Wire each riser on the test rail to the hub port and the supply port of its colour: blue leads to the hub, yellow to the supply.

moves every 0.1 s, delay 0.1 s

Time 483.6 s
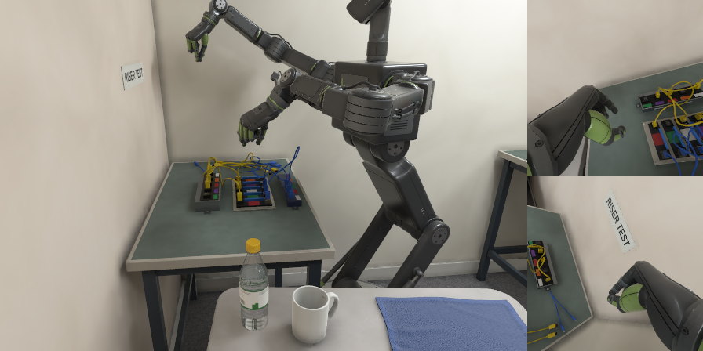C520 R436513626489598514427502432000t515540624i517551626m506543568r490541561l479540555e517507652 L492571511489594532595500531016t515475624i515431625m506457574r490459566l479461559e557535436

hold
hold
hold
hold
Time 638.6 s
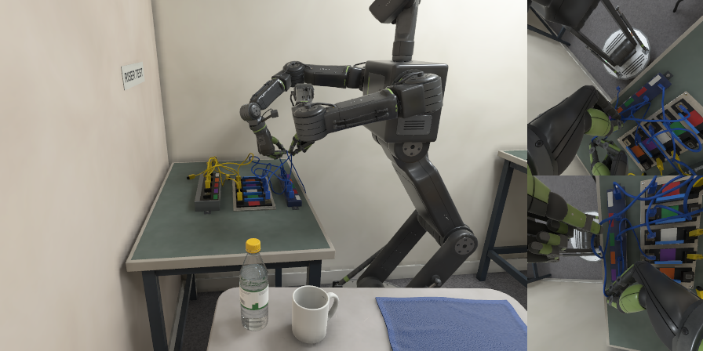C520 R517607602563548560490582444000t515536625i524548625m506549627r490542556l478542551e533531638 L526598570441580508420441496000t515464626i517450625m506457573r490460565l479461559e533553496

Lm500500497r500500497l501500497
Lm500500497r500500497
Lm500500497r500500497l501499498
Li503516494m500500497r500500497l500500498
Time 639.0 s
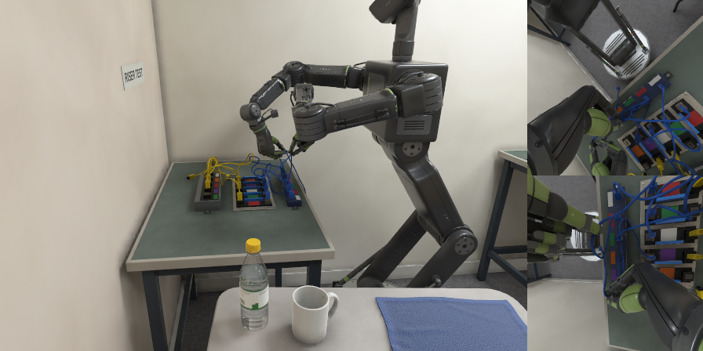C520 R517607602563548560490582444000t515536625i524548625m506549627r490542556l478542551e533531638 L526598570441580508420441496000t515462625i516447626m506457569r490460561l479460556e533553496

Lm500500497r500500497l500500498
Lm500500497l500500498
L502499497m500500497r500499497l500499498
L504498494500502501500t501482494m500500497l500499498
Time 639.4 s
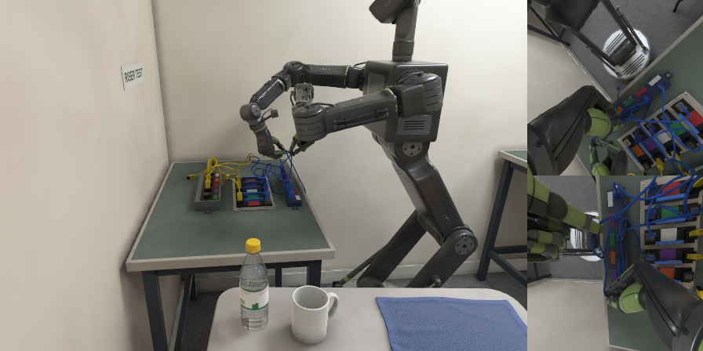C520 R517607602563548560490582444000t515536625i524548625m506549627r490542556l478542551e533531638 L527598570441580508420441496000t515462626i517448626m506457565r490460558l479460553e533553496

L506497490500503500500m500499498
L507496486500504500500r499499499l500499499
L509496482500505500500m500499499
L510496479500506500500r500498499
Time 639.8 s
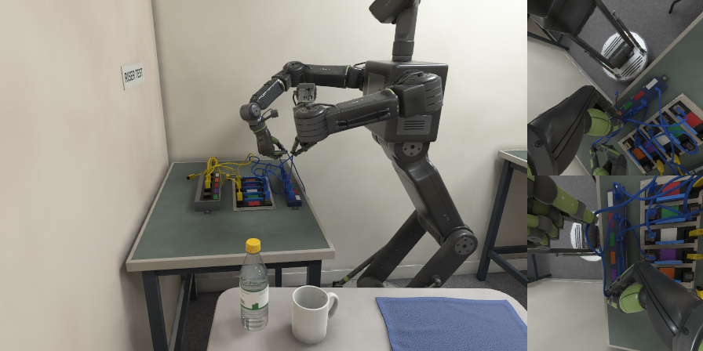C520 R517607602563548560490582444000t515536625i524548625m506550627r490542556l478542551e533531638 L529597565441580512420440501000t515462626i518448626m506456563r490458556l478459551e534553491

L511497476500507500500
L510498474500508500500
L509499473500508500500
L508499472500508500500
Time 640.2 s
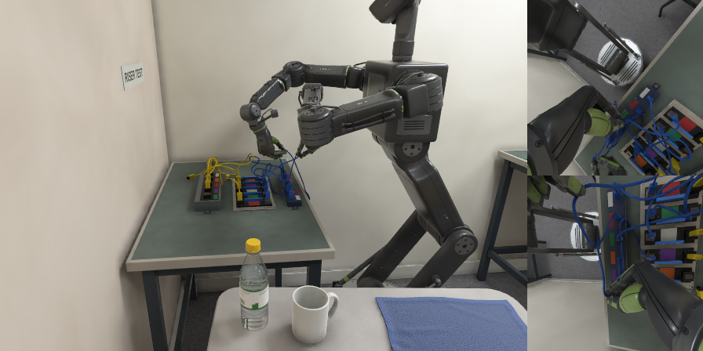C520 R517607602563548560490582444000t515536625i524548625m506550627r490542556l478542551e533531638 L533596555443580519420440510000t515462626i518448626m506455563r490457556l478458551e536553480

L507501471500508500500
L506502471500508500500
L504503472500508500500
L502503474500508500500
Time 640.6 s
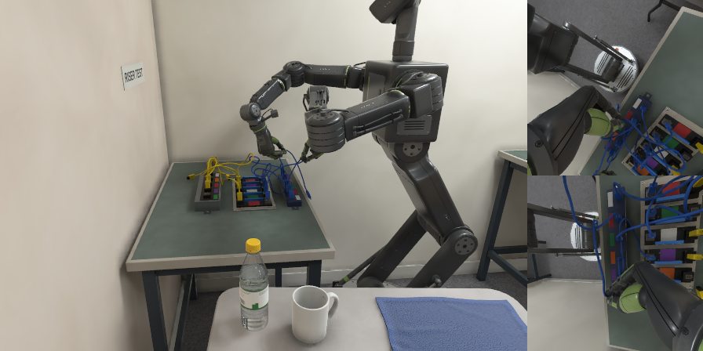C520 R517607602563548560490582444000t515536625i524548625m506550627r490542556l478542551e533531638 L536597543445580526422440519000t515462626i518448626m506455563r490457556l478458551e541553466

L501504476499508500500
L500505478499507500500
L500505481500505500500
L499504484500504500500
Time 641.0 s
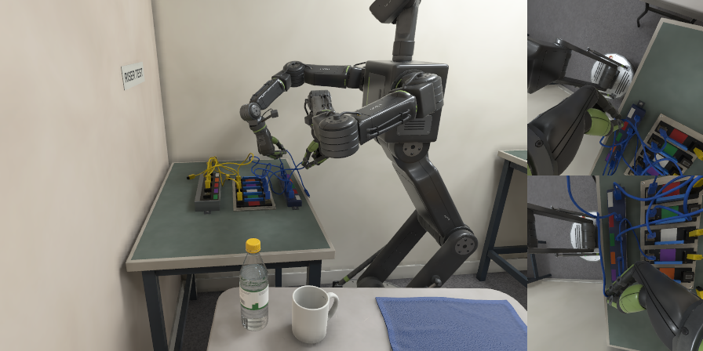C520 R517607602563548560490582444000t515536625i524548625m506550627r490542556l478542551e533531638 L536599533449580531424440527000t515462626i518448626m506455563r490457556l478458551e546553456

L499502489
L500501494499502500500
L501500498
L501500499
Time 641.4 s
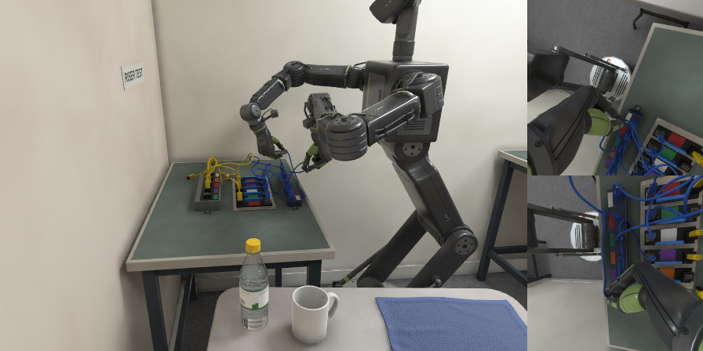C520 R517607602563548560490583444000t515536625i524548625m506550627r490542556l478542551e533531638 L535600530450580533425441530000t515462626i518448626m506455563r490457556l478458551e549553453

hold
hold
hold
hold
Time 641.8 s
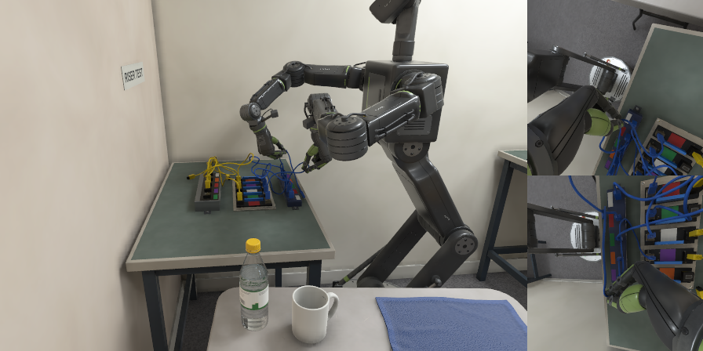C520 R517607602563548560490583444000t515536625i524548625m506550627r490542556l478542551e533531638 L535600530450580532425441530000t515462626i518448626m506455563r490457556l478458551e549553453

hold
L501499501
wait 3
Lt500485495i501513495m500500501r499500501
Lt500495497i499502498m500501505r500502503l500501501
Lt500506499i499490500m500502508r500502505l501502506
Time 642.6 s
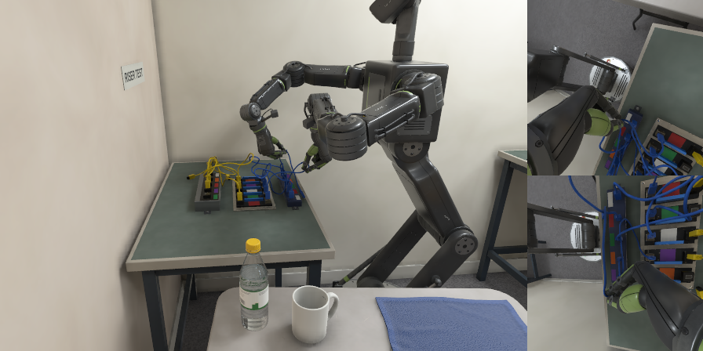C520 R517607602563548560490583444000t515536625i524548625m506550627r490542556l478542551e533531638 L535600530450580532425441530000t515462626i516448626m506455563r490457556l478459551e549553453

Lt501511499i499487499m500500506r500502508l500502505
Lt501512500i499486500m500500504l500501503
Lt500507500i499492500m500500502r500500504l500500502
Lt499502500i499498500m500500502r500500502
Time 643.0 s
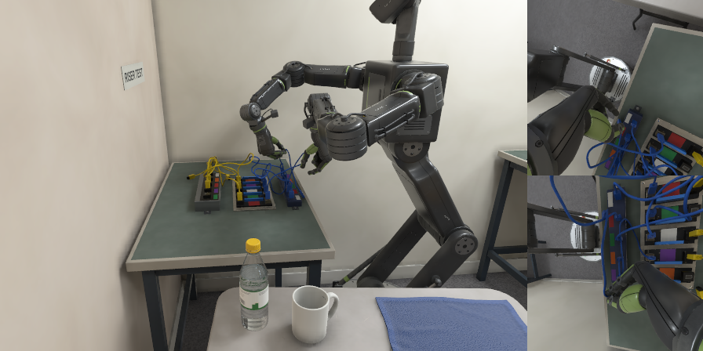C520 R517607602563548560490583444000t515536625i524548625m506550627r490542556l478542551e533531638 L535600530450580532425441530013t515473624i515434625m506456571r490460565l478461556e549553453

Lt500499500m500500502l501500502
L502496499t500499500i500501500m500500502
L505492497l500500502
L508487498501500500500l500500501
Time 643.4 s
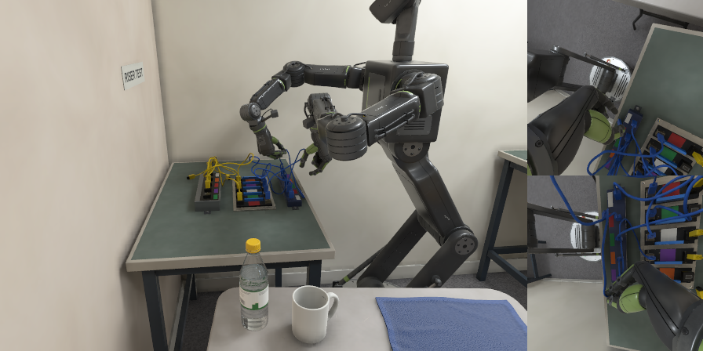C520 R517607602563548560490583444000t515536625i524548625m506550627r490542556l478542551e533531638 L536599530450580532425441530013t515473624i515433625m506457573r490460566l479461559e549553453

L509482501502498499500
L508481508503496498500
L503483517505494496500
L498487525507492494500
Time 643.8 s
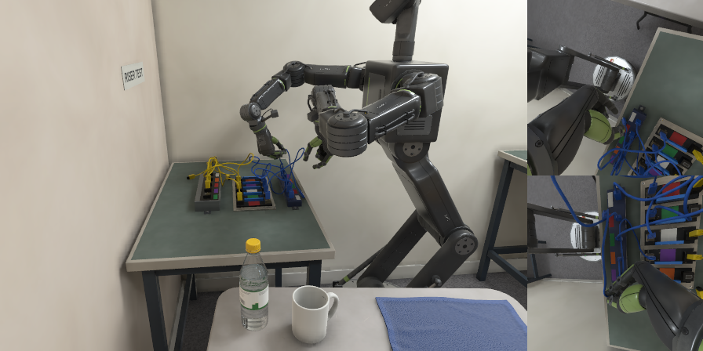C520 R517607602563548560490583444000t515536625i524548625m506550627r490542556l478542551e533531638 L539592532450580533423441525013t515473624i515434625m506457574r490460566l479461559e547550454

L496490531508491493500
L495494534508490493500
L492499535509489493500
L490505534510489493500
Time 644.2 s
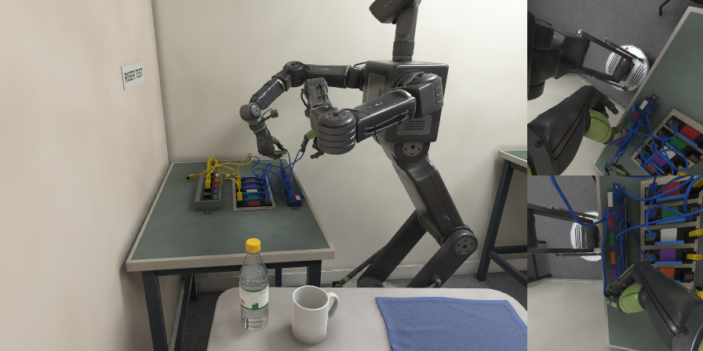C520 R517607602563548560490583444000t515536625i524548625m506550627r490542556l478542551e533531638 L536589545453581536415448507013t515473624i515434625m506457574r490460566l479461559e542553463

L489510533510489493500
L489513530509490494500
L489515526507491495500
L490514520506493496500
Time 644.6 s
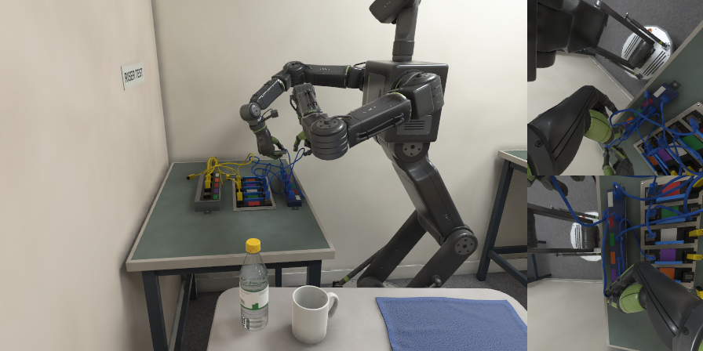C520 R517607602563548560490582444000t515536625i524548625m506550627r490542556l478542551e533531638 L531594559456581539411457487013t515473624i515434625m506457574r490460566l479461559e541560471

L494511514504496497500
L497506507502498499500
L499502503501499500500
hold
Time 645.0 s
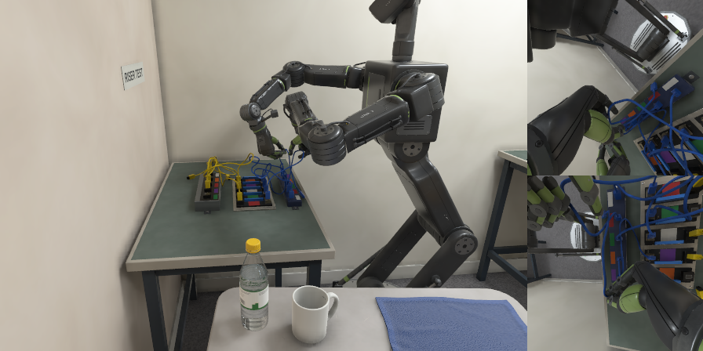C520 R517607602563548560490582444000t515536625i524548625m506550627r490542556l478542551e533531638 L528599565456580540410461480013t515473624i515434625m506457574r490460566l479461559e541563473

hold
hold
hold
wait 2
L501499498
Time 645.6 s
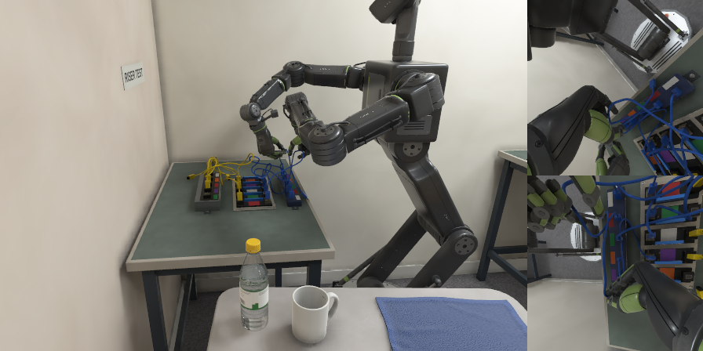C520 R517607602563548560490582444000t515536625i524548625m506550627r490542556l478542551e533531638 L528599565456580540410461480013t515473624i515434625m506457574r490460566l479461559e541563473

hold
hold
L502500500
Lt500506500i500494500
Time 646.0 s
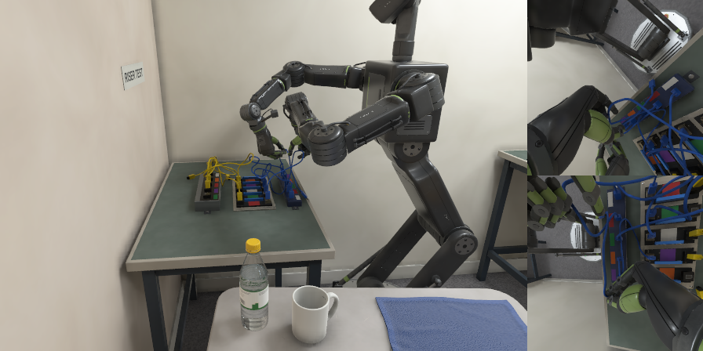C520 R517607602563548560490582444000t515536625i524548625m506550627r490542556l478542551e533531638 L528599564456580540410461480013t515473624i515434625m506457574r490460566l479461559e541563473

L503499500t500516500i500484500
L504499499
L506500499
L507500499
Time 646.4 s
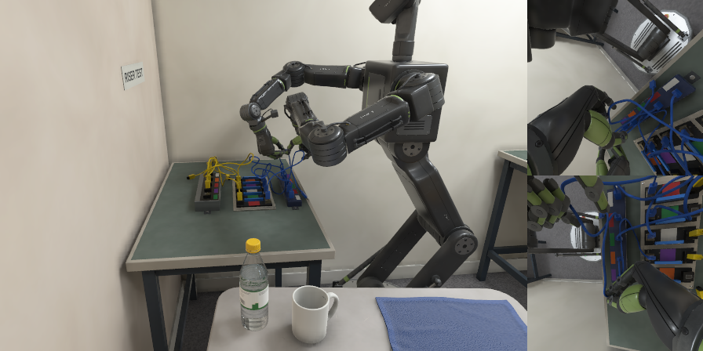C520 R517607602563548560490582444000t515536625i524548625m506550627r490542556l478542551e533531638 L529599564456580540410461480035t515488624i515418625m506457574r490460566l479461559e541563472

L508500499
L508500499
L507499499
L505499499
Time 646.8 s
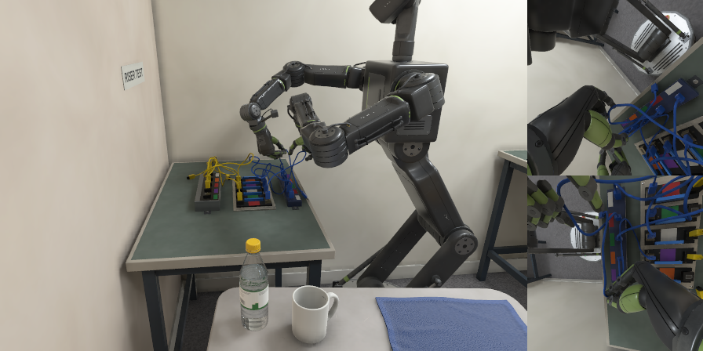C520 R517607602563548560490582444000t515536625i524548625m506550627r490542556l478542551e533531638 L532599564456580540410461480037t515489624i515418625m506457574r490460566l479461559e542564472

hold
hold
hold
L504495498
L507491495
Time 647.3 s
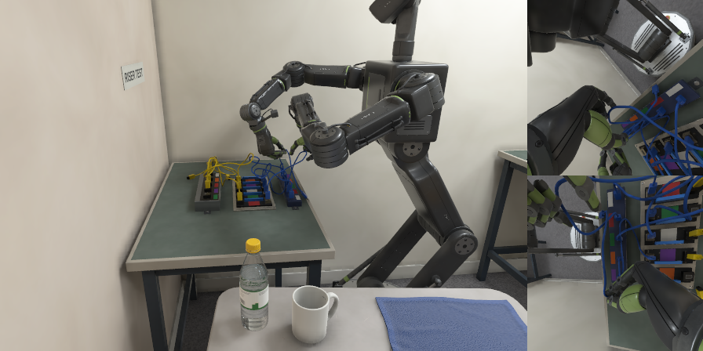C520 R517607602563548560490582444000t515536625i524548625m506550627r490542556l478542551e533531638 L533599564456580540410462480037t515489624i515418625m506457574r490460566l479461559e542564471

L509485492
L509481490e499487491
L506480489
L503480489
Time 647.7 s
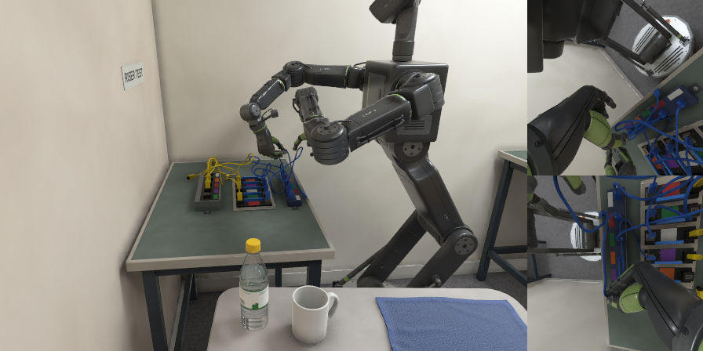C520 R517607602563548560490582444000t515536625i524548625m506550627r490542556l478542551e533531638 L536592560456580540410461480037t515489624i515418625m506457574r490460566l479461559e542559468

L500484491
L499489494
L499494497
hold
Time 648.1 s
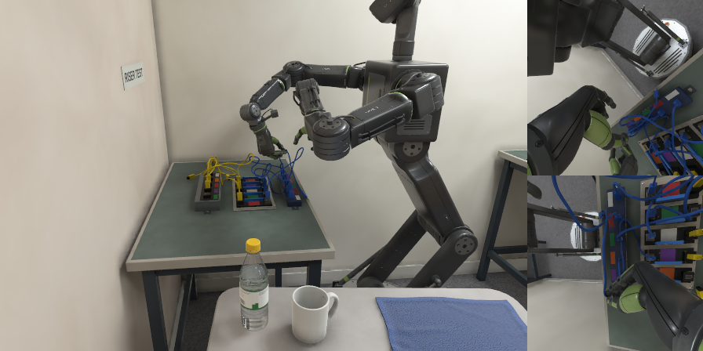C520 R517607602563548560490583444000t515536625i524548625m506550627r490542556l478542551e533531638 L536587557456580541410461480037t515489624i515418625m506457574r490460566l479461559e542557466

hold
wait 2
L502497505499499501500
L503494512497498503500t500498500i500501500
L503493520495497506500t500494500i500505500m500500499r500500499
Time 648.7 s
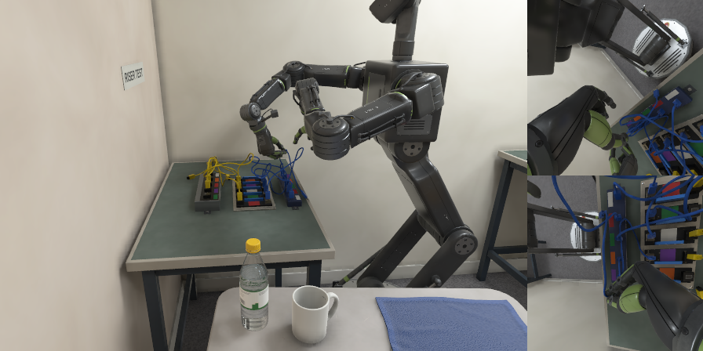C520 R517607602563548560490583444000t515536625i524548625m506550627r490542556l478542551e533531638 L536586558455580539411460479037t515489624i515418625m506457574r490460566l479461559e540555469

L503493527493496508500m500500501r500499500
L501497529491495510500t500496500i500505500m500500501r500500501
L499502528490494511500t500497500i500503500m500500501r500500501
L497511523489494511500t500493499i500507499m500500497r500500498l500500498
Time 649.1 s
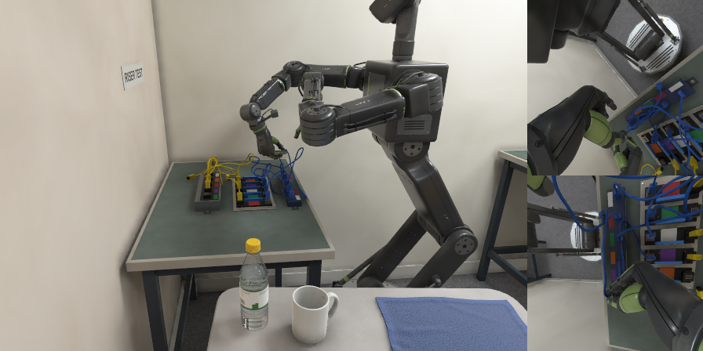C520 R517607602563548560490582444000t515536625i524548625m506550627r490542556l478542551e533531638 L535585569443578527418447479028t515483624i515423625m506457574r490460566l479461559e533549486

L495518517489494511500t500491500i500510500m499500500r500500499l501500500
L493523511491495510500t500498500i500503500
L492524506492495509500t501494499i501506499m500500499r500500499l500500499
L494520502494496506500t500499500i500501500m500500501r500500501l500500501
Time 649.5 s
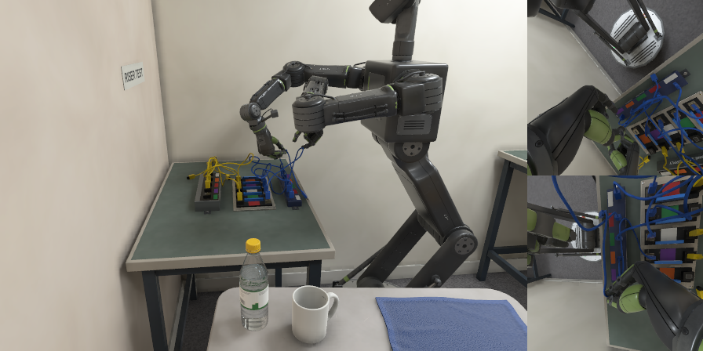C520 R517607602563548560490582444000t515536625i524548625m506550627r490542556l478542551e533531638 L532593576430571510429432482018t515476624i515430625m506457574r490460565l479461559e532548500

L496513500497498504500t500497500i500504500m501500500r500500501l500500501
L499507499i499501501m500500501
L501502499499500501500t500498500i500502500
L501500499t500501500i500499500
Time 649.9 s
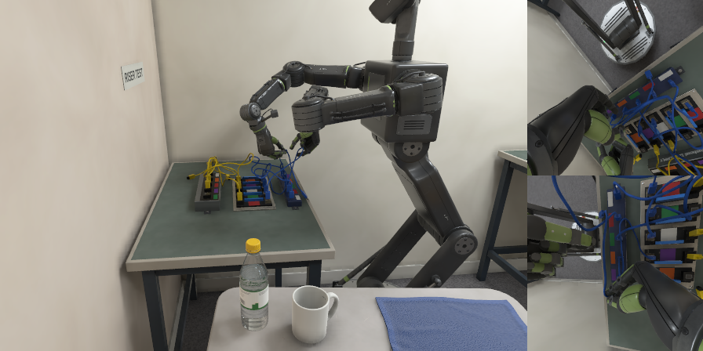C520 R517607602563548560490582444000t515536625i524548625m506550627r490542556l478542551e533531638 L530598576426567504433428483013t515473624i515433625m506457574r490460566l479461560e532549502

L501499499500500500500t500496499i500504499r500500499l500500499
Lt500501500i500499500r499500500l501500500
L501499499t500497500i500503500r500500499l500500499
L500500499t500494499i500507499m500500497r500500497l500500498
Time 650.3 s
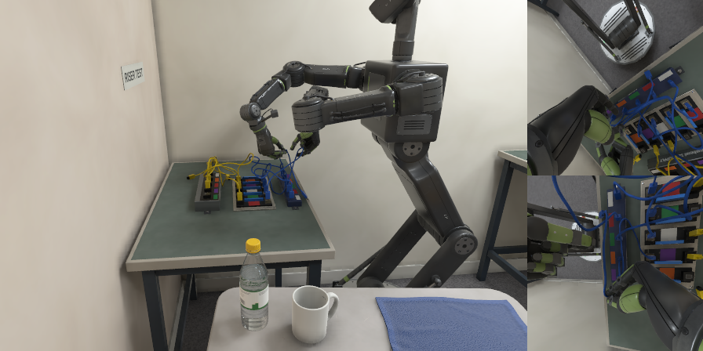C520 R517607602563548560490582444000t515536625i524548625m506550627r490542556l478542551e533531638 L530598576426567504433428483012t515472624i516434625m506457574r490460566l479461559e532549502

L496503500t501490498i501510497
L492507500t499503501i499497501m500499501r500500501l500500501
L490508501m500500502
L490507501m500500502
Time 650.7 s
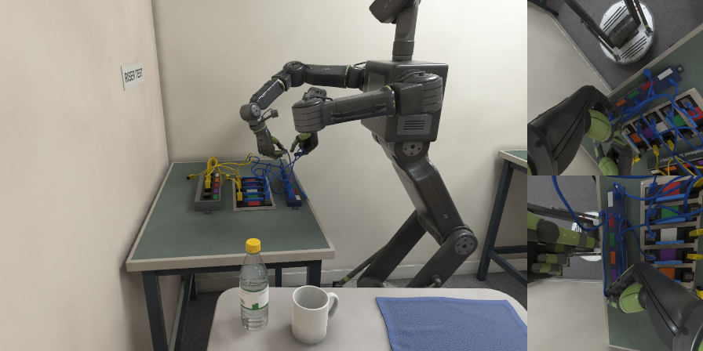C520 R517607602563548560490582444000t515536625i524548625m506550627r490542556l478542551e533531638 L527601576426567504433428483006t515468624i516438625m506457573r490460565l478461558e533550502

L493505500t500503500i500498500m500500501r500500501
L496503500
hold
hold
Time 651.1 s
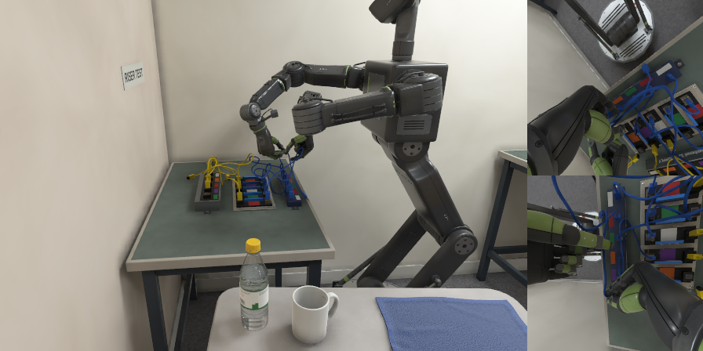C520 R517607602563548560490582444000t515536625i524548625m506550627r490542556l478542551e533531638 L524603577426567504433428483013t515473624i515434625m506457574r490460566l478461559e533551502

Lt500495500i500505500
hold
Lt500495500i500505500
Lt500496500i500506500
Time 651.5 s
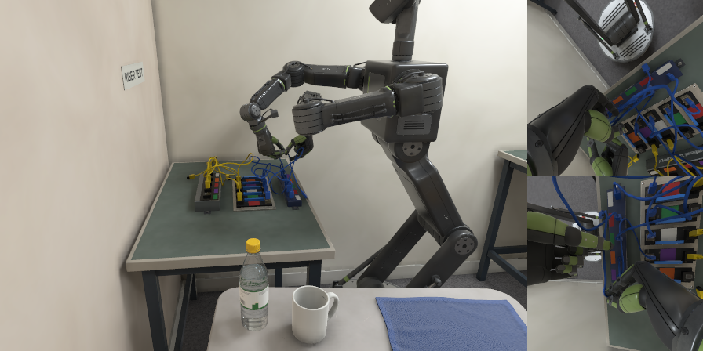C520 R517607602563548560490582444000t515536625i524548625m506550627r490542556l478542551e533531638 L524603577426567504433428483006t515468624i515439626m506457574r490460566l478461559e533551502

Lt500497500i501505500
Lt500496500i501506500
Lt500496500i501506500
Lt500496500i501506499
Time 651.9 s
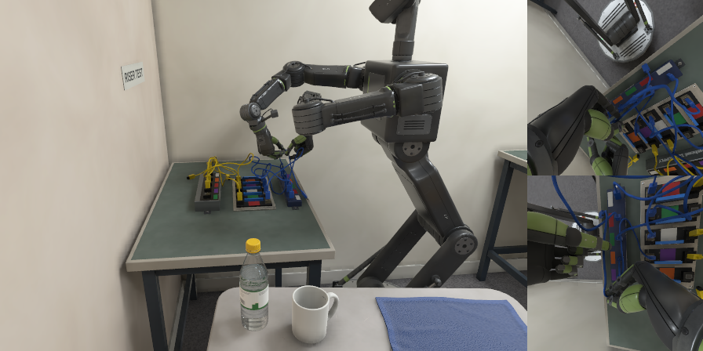C520 R517607602563548560490582444000t515536625i524548625m506550627r490542556l478542551e533531638 L524603577426567504433428483000t515464624i516445626m506457574r490460566l478461559e533551502

Lt500495500i501507498
Lt500494500i501506498
Lt500494500
Lt500496499i500504499
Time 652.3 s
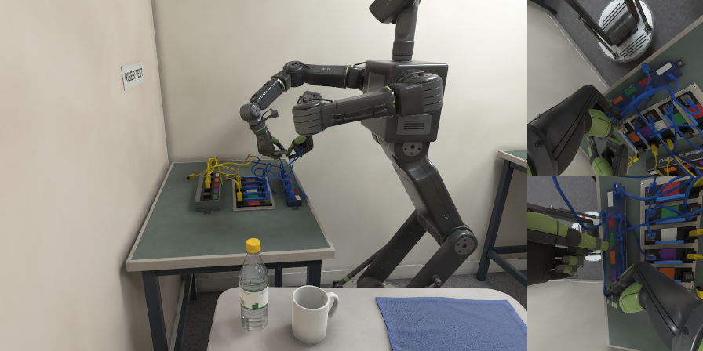C520 R517607602563548560490582444000t514536625i524548625m506550627r490542556l478542551e533531638 L524603577426567504433428483000t515462625i517447626m506457574r490460566l478461559e533551502

Lt501492497i501509497m500500499r500500499l501500499
Lt501487495i502514495m500500497r500500497l501500497
Lt502485495i503515495
Lm500500497r500500497l501500497
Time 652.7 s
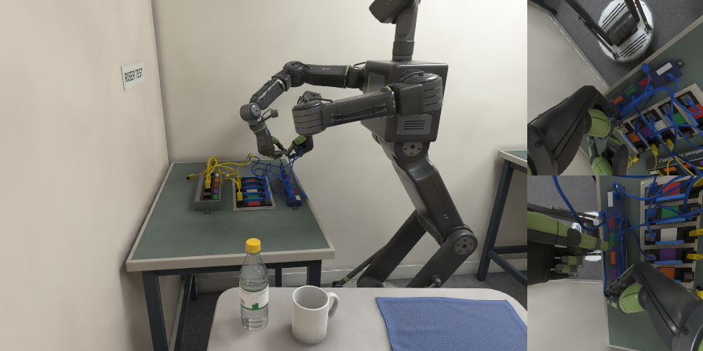C520 R517607602563548560490582444000t514536625i524548625m506550627r490542556l478542551e533531638 L524603577426567504433428483000t515462625i517448626m506456572r490460563l479461557e533551502

Rt502520493m500490494 Li502514495m500500497r500500497
Rt502512496i499501500m501498497r500499502l500499501 Lm500500497r500500497l500500498
Rt501497498i501513501m500511498r500499504l501498505 Lm500500497r500500497l500500498
Rt500488499i500519500m500518498r500498508 Lm500500497r500500497l500500498
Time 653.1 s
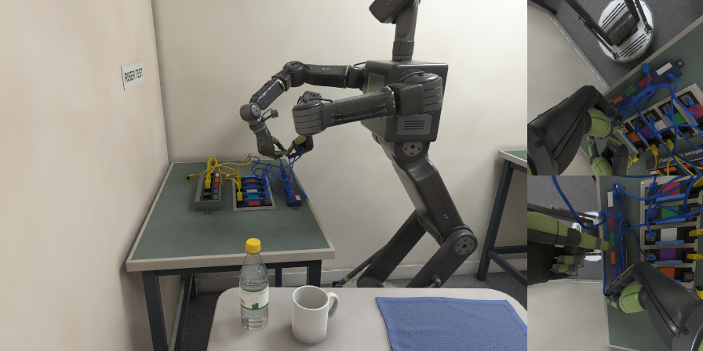C520 R517607602563548560490582444000t516538624i524553626m507553625r490541558l478541553e533531638 L524603577426567504433428483000t515463625i517449626m506456568r490460560l479461554e533551502

Rt499485500i500519499m499518499l500499503 Lm500500497l500499498
Ri499511499m499511500l500500502 Lm500500497r500499498
Rt500496500i499503500m499503501r500500502l500500502 Ll500499499
Rr500500502 Lm500499498l500499499
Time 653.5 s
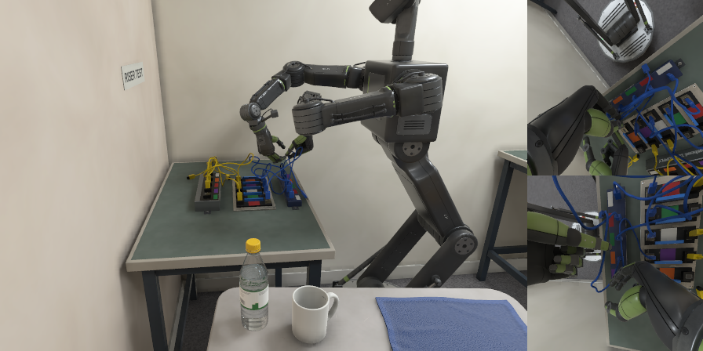C520 R517607602563548560490582444031t515524624i524570625m506570625r490540565l478540557e533531638 L524603577426567504433428483000t515463625i517449626m506456564r490459557l479459552e533551502

R500498499l500500502 Lr499499499
R495495497 Lm500499499l500499499
R489490495l501500501 Lr500499499
R484486494 Lr500498499
R483484493l501499501
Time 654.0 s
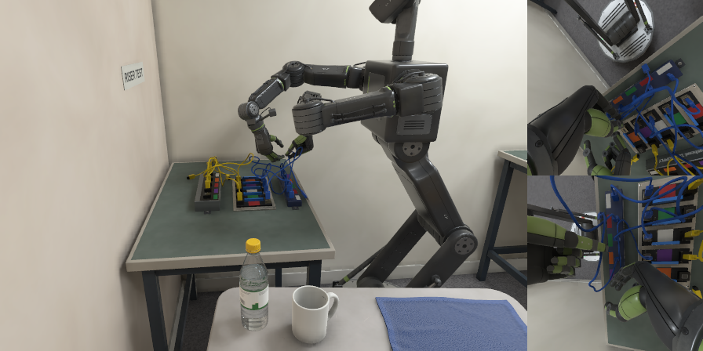C520 R514604601564548560490583444031t515524624i523570625m506569626r490540566l478540559e532531635 L524603577426567504433428483000t515463625i517449626m506455563r490458556l478458551e533551502

R488489495
R495495497
hold
hold
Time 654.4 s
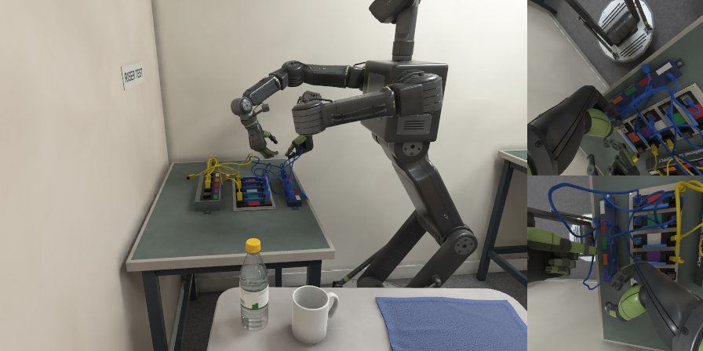C520 R509601600564548560490583444031t515524624i523570625m506569626r490540566l479539560e531531632 L524603577426567504433428483000t515463625i517449626m506455563r490457556l478458551e533551502

L501499499
R501497500499499500500 L500498499
R500496501498497500500e500497499 L499495500
R498494502496495500500e500495499 L498491501499500500500
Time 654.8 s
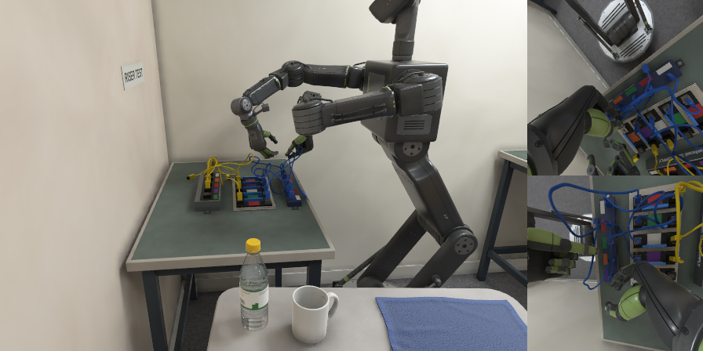C520 R509600600563549560491582443031t515524624i523570625m506569626r490540566l479539560e531530632 L524603577426567504433428483000t515463625i517449626m506455563r490457556l478458551e533550502

R497492502494493500500e500498501 L498489502498500500500
R496490503492491500500 L496486502497500500500
R495490505491489500500 L495484501497500500500
R493490505490487501500 L495481501497500500500
